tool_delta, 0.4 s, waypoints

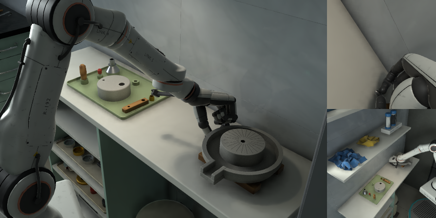R 183 726 988, 33 91 -25, 72 -7 69, 0, tips 24 52 154, 26 79 156, 9 63 92, -15 59 82, -31 59 74. Camera 728, 0 53 85, 100 0 0

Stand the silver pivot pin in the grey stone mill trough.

R534496486500500500500t500503499i500497499m500500500r500500500l501500500
